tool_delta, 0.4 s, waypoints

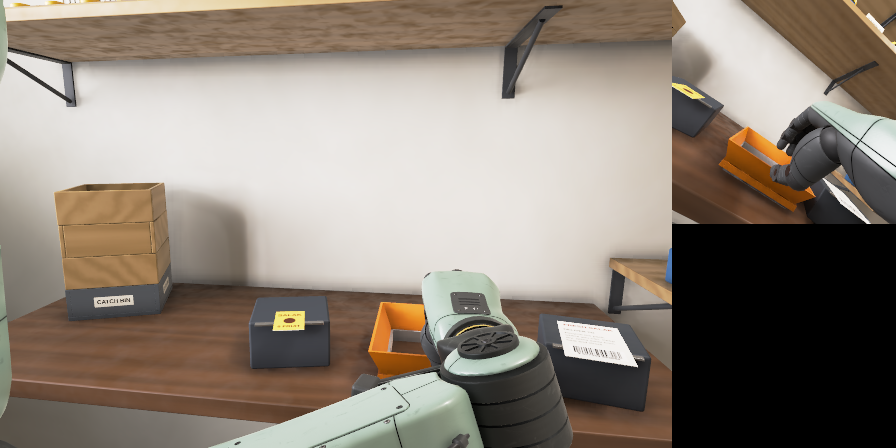R 130 243 518, 11 71 70, 10 -71 70, 28, tips 20 33 149, 27 79 150, 5 79 150, -16 80 145. Base. Camera 332, 0 18 98, 100 0 0

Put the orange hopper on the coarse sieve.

R500484540500500500489t500507500i500493500m500493500r500494500 B500500500
